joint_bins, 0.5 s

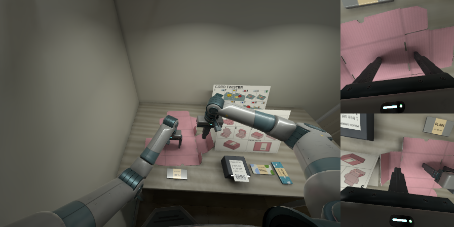R joints 52 46 -67 111 -117 93 -113, 530 -251 152, 0 0 -100, 14 99 0, 0. L joints 26 -10 -34 76 7 -103 29, 556 -48 15, 0 0 -100, 14 99 0, 110. Torso joints 881. Base. Camera 134 -8 806, 68 -6 -73, -9 -100 0

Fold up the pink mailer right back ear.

128 128 128 128 128 128 128 0 129 128 122 127 131 129 125 219 128 128 128 128
